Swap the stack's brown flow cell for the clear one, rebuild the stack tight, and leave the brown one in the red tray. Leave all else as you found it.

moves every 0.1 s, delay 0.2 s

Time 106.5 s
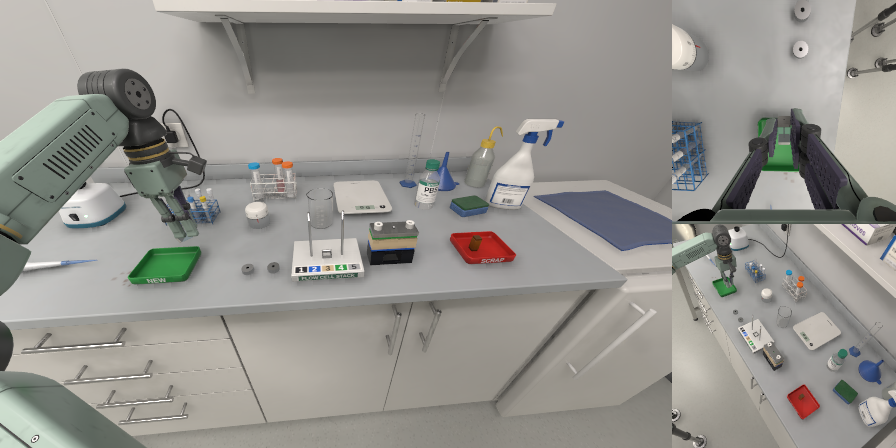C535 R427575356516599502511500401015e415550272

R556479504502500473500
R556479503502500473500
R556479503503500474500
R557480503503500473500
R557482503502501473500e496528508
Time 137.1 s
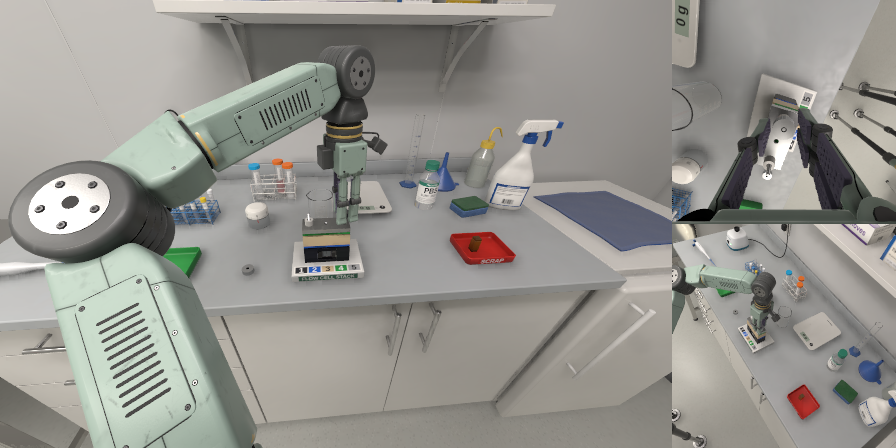C535 R503570361500600500555500417033e442538301

R500500500500445500500e500498499
R500499500500445500500e500502502
R500500500500446500500e500498498
R500500500500445500500e500500500
R500500500500445500500e500499500
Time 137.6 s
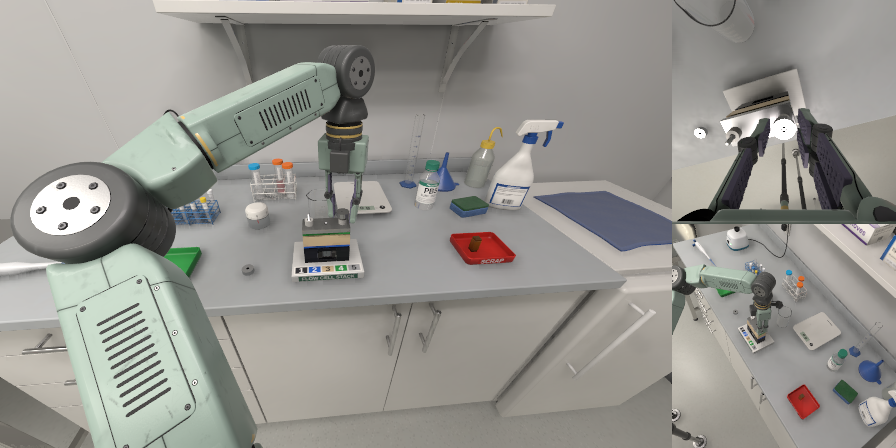C535 R503569361500600500600500490033e442537301

R500500500500446500500e500502501
R499500500500446500500e501498499
R500500500500446500500e501499500
R500500500500445500500e500501502
R500500500500445500500e500500501
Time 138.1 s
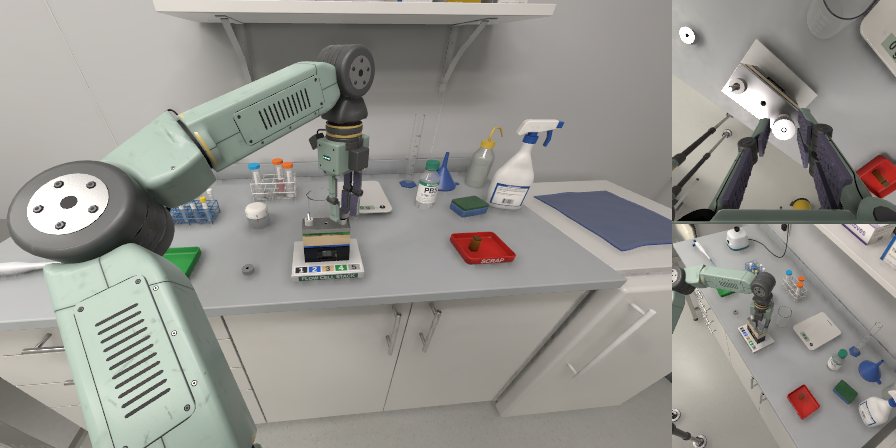C535 R503569361500600500563500578033e442537301

R500500500500445500500
R500500499500448500500
R500500499500467500500
R500500500500487500500
hold
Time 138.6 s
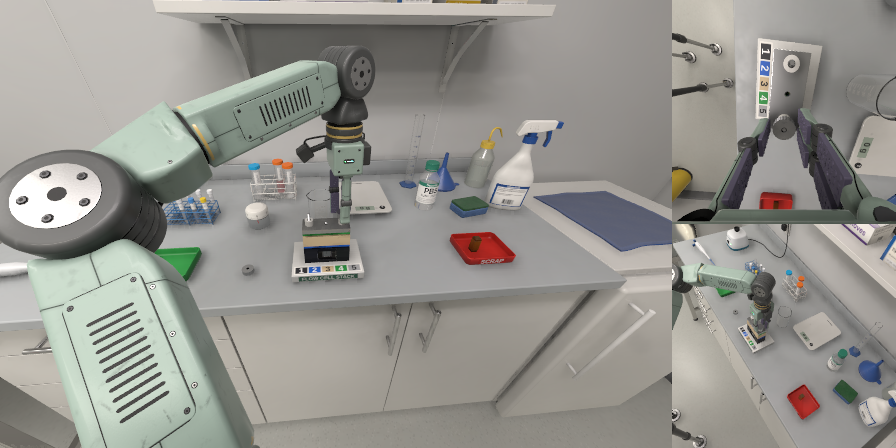C535 R503570361500600500474500596033e443534299

hold
R500499500500502500485
R500500500500507500500
R500500500500525500500e497512508
R501500500500543500500
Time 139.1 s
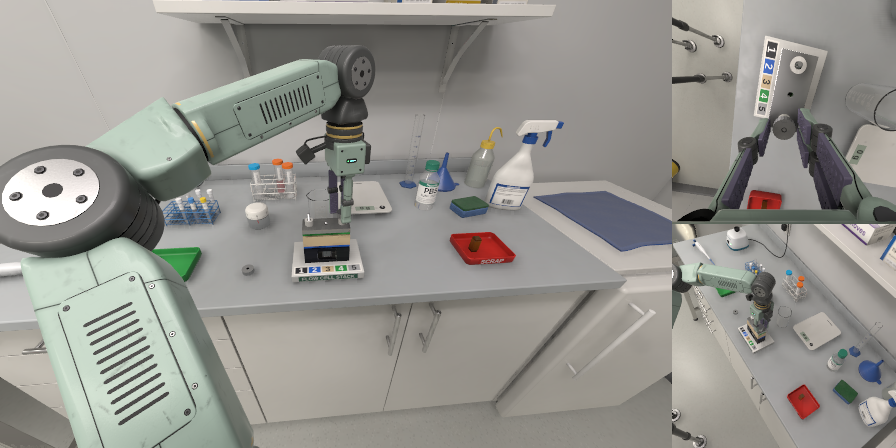C535 R503569361500600500471500596031e443532298

R500500501500552500500
R500500500500555499500
R500500500500555499500
R501500500500554500500e501519513
R501500500500555500500
